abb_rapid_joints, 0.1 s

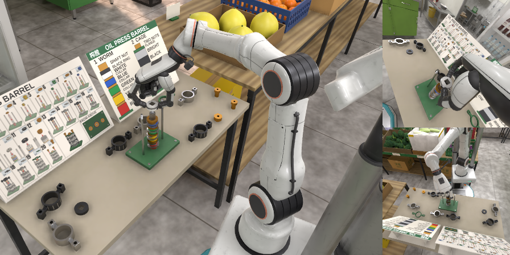R joints 36 5 103 17 76 -93, 538 -172 203, -7 13 -99, 92 40 -2, 20, tips 24 38 155, 25 96 156, 9 63 89, -14 61 79, -31 60 72. Torso joints 406. Base. Camera 73 635 959, 27 -69 -67, -91 -41 6
MoveAbsJ [36.0,4.8,102.6,17.5,76.3,-92.7], vmax, fine, tool0;
g_MoveTo 20.5;
Set_thumb [24.0,37.8,154.6];
Set_index [24.7,95.9,156.1];
Set_middle [9.0,63.3,89.0];
Set_ring [-14.1,60.6,79.4];
Set_little [-31.1,59.9,72.5];
Set_torso [406.0];
Set_base [0.0,0.0,0.0];

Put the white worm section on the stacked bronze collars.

MoveAbsJ [36.0,4.9,103.3,18.1,75.4,-93.1], vmax, fine, tool0;
g_MoveTo 5.4;
Set_thumb [25.7,53.3,148.8];
Set_index [27.1,79.9,150.0];
Set_middle [9.0,63.4,88.9];
Set_ring [-14.2,60.9,78.9];
Set_little [-30.6,59.8,72.5];
Set_base [0.1,0.0,0.0];
